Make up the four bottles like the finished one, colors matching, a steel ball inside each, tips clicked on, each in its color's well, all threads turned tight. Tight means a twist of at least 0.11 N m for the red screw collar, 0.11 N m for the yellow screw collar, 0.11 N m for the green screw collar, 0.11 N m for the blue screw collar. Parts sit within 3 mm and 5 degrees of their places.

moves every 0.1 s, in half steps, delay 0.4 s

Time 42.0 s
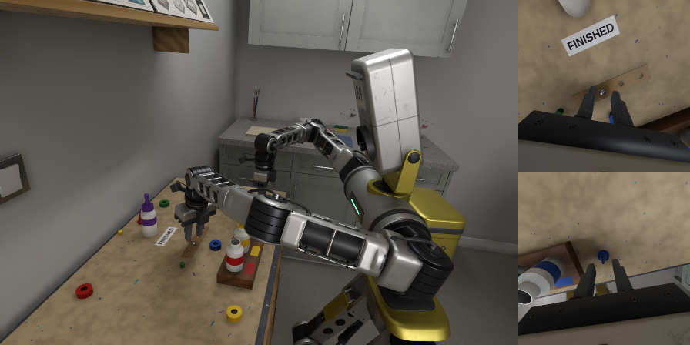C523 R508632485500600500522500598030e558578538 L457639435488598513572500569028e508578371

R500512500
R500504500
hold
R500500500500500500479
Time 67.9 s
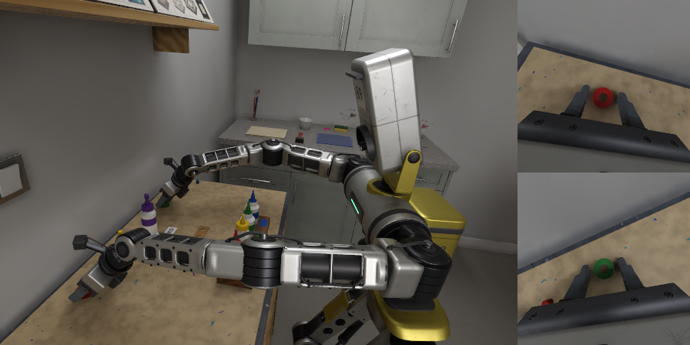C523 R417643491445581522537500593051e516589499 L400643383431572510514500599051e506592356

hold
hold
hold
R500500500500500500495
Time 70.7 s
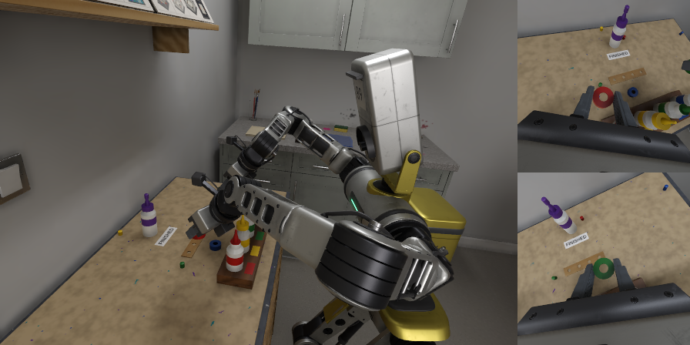C523 R478607453445581522537500593035e530562511 L469607400449574544565500576035e532556315

R522508483 L526508509500508500500
R509504492 L511506504
R505502496
hold
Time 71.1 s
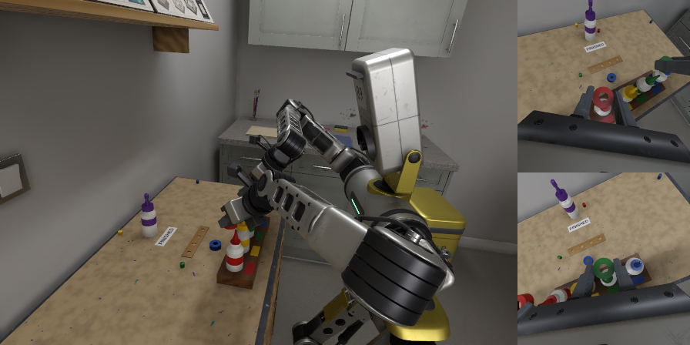C523 R494603444445581522537500593035e529555504 L487603405455572552576500565035e538554310

hold
hold
hold
R500514500 L500512500
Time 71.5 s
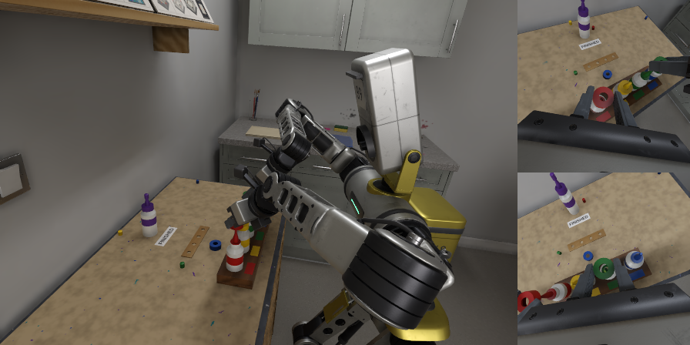C523 R496604442445581522537500593035e529555502 L489604406456572553577500563035e538555309

R500526500 L502526499
R500534500 L502534499
R500538500 L500534500
R501536502 L500534500
R500530500 L500530500
R500526500 L500526500e494506502
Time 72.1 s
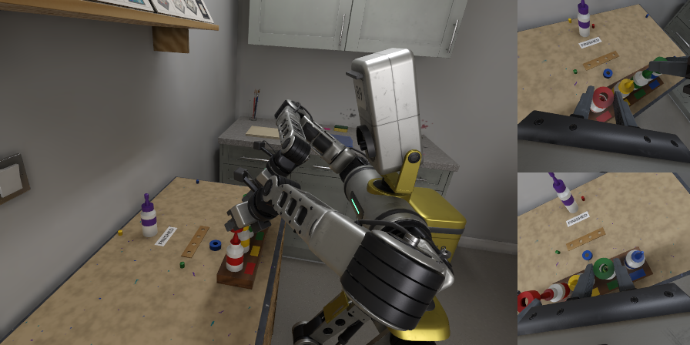C523 R496606442445581522537500593035e528556502 L490606406456572553577500563035e538556309

R500524500 L500524500e494504502
R500516500 L500516500e496504501
R500508500500500500516 L500508500501500502516e497502500
hold
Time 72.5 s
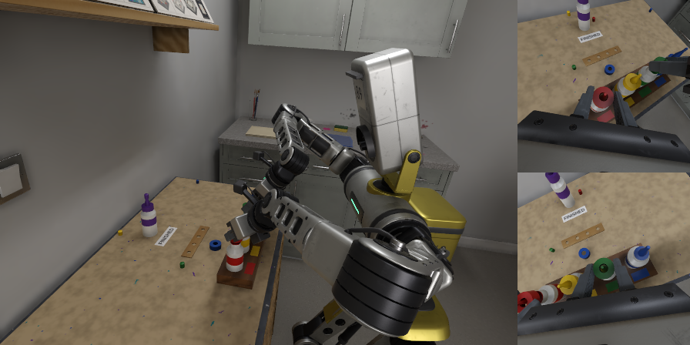C523 R496615442445581522537500593035e525559501 L490614406456572553577500563035e536558309

hold
hold
hold
hold
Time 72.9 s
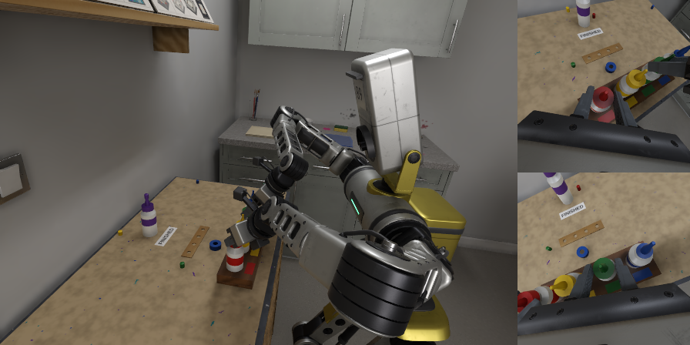C523 R496618442445581522537500593051e524561501 L490618406456572554577500563047e535559310

R500496500 L500496500
R499478498 L502480496500500497500
R496458498497500497500 L502462487498498494500
R488442495492504491500 L508452469492490485500
R476440491488508484500 L515452450487484476500
R463466485483512475500 L522466431485480468500
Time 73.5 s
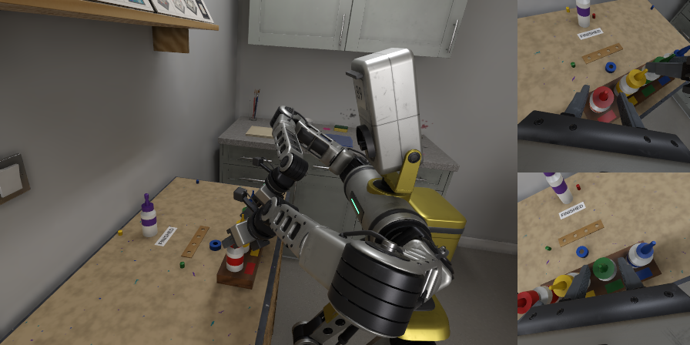C523 R496618442445581522537500593051e524561501 L490618406455572554577500563051e535559310

R453502480478516469500 L525484419481478463500e533496479
R450542480478518466500e473534484 L526494414478474463500e529494485
R452570481479518467500 L526496414477472464500e524494487
R457584482482516470500 L527498413475470466500e519494491
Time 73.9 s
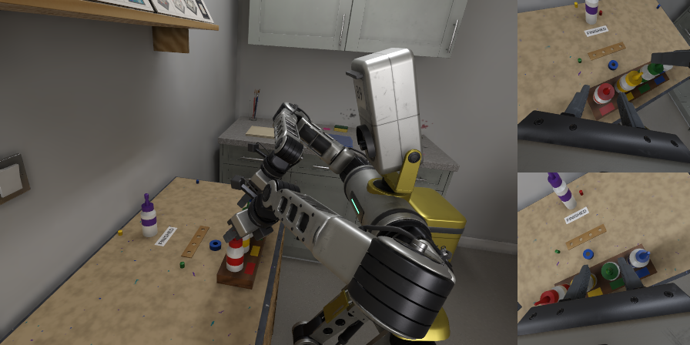C523 R493607441452586519540502592051e527558502 L491608399460579547572496569051e541556307

R463588485486514472500 L527498413474470467500
R468588488489512478500 L524498415472472471500e509504492
R474582488490510482500 L522498422473474476500e503508492
R482562492494506487500 L517498440479478482500
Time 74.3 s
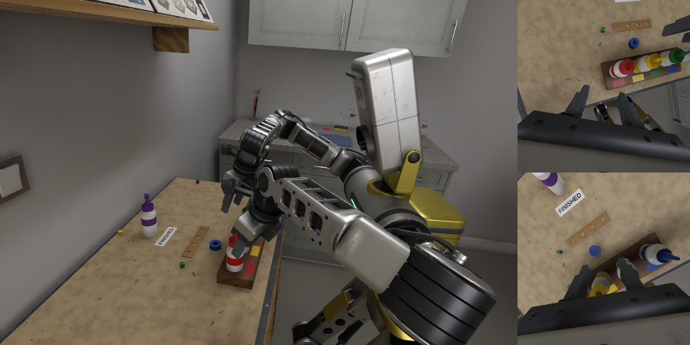C523 R483614436477597509553504585051e521565499 L497605381477593529556489582051e547555303

R490542495496504493500 L511498461487484488500
R496524498 L507500478492492494500
R497510500 L504500489495496497500
R498502501500500500500
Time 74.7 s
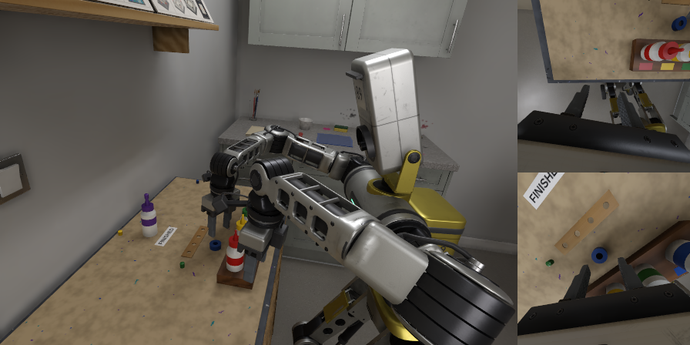C523 R476631434495600502560501580051e515577494 L503605365492599510538494592051e550556301

hold
hold
hold
hold
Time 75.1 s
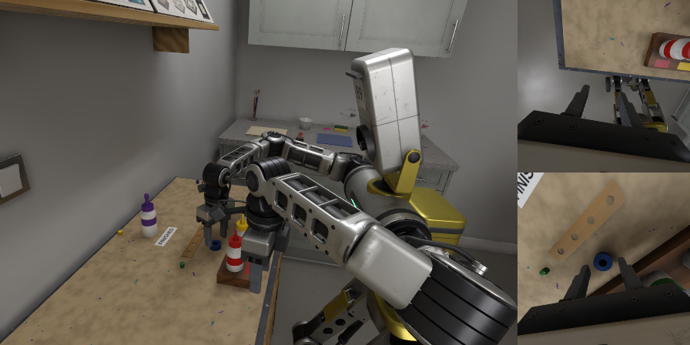C523 R474639433500600500563500578051e514581493 L505604357500600500528500596051e550556301

R500510500 L496500511500468500500
R499522498 L491500524500432500500e493476522
R498526501 L488500532500412500500e484480524
R498520501 L491498535500402500500
R499510498 L491500535500398500500
